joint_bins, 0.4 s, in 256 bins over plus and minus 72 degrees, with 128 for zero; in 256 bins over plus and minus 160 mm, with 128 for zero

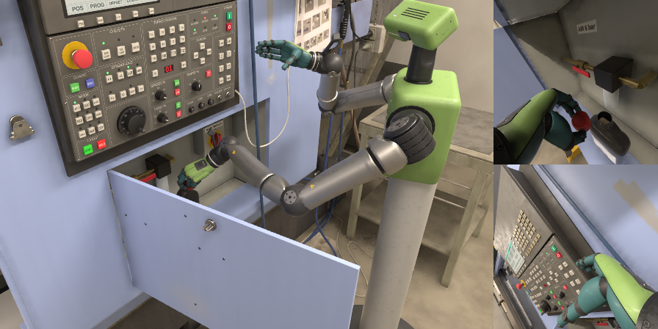R joints 61 17 -43 132 3 -69 115, 487 50 709, 44 90 -3, 82 -39 42, 96, tips 15 -12 123, 21 106 124, 4 106 125, -13 107 122, -28 104 102. L joints 50 16 -44 69 -1 -76 92, 751 194 252, 37 -12 -92, -61 -78 -14, 31, tips 15 -22 124, 24 -69 126, 6 -65 125, -10 -43 56, -22 -42 51. Camera 99 1254 1069, 32 -80 -51, -93 -36 -1

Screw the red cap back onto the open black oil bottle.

128 128 128 128 128 128 128 255 128 128 128 128 128 128 128 128 128 128 128 128 128 128 128 129 127 126 126 127 128 129 42 128 128 128 128 127 127 128 127 128 128 128 128 128 128 128
